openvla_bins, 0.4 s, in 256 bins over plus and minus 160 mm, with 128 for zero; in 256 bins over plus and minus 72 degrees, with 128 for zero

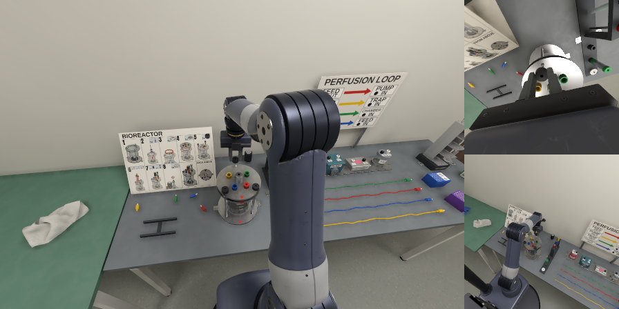R 13 13 735, 0 73 69, 100 -2 2, 25. Base. Head -7 44. Camera 763, 0 -72 -69

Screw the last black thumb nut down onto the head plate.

131 130 131 128 128 128 1 128 128 128 128 128
